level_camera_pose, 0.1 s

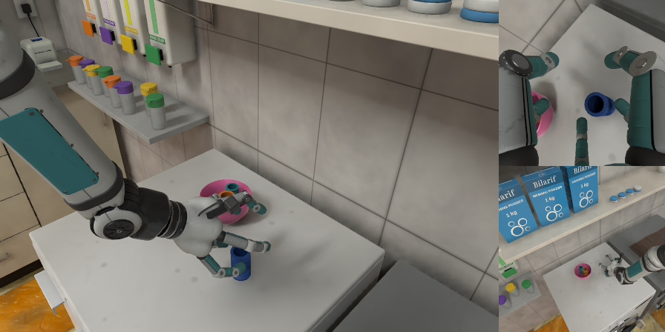R -16 482 486, 70 60 39, -52 80 -30, 99, tips 0 -58 147, 54 -18 147, 34 47 147, -33 46 146, -54 -18 147. Camera 1437, -1 56 83, 100 1 0
R496621372570560539448580470099t500500500i500500500m500500500r500500500l500500500

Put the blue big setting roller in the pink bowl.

R498624373570560539448580470099t500501500
